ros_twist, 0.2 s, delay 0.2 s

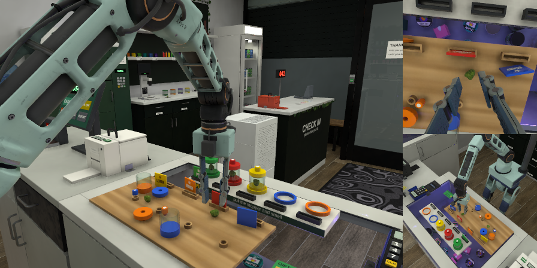R 573 78 73, 0 0 -100, 36 -93 0, 35. Base. Camera 53 -353 420, 72 65 -25, 67 -74 -1

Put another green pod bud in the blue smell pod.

twist: {linear: {x: 0.003, y: -0.001, z: -0.050}, angular: {x: 0.00, y: 0.00, z: 0.00}}
gripper: {position: 0.035}
cmd_vel: {linear: {x: 0.000, y: 0.000}, angular: {z: 0.00}}
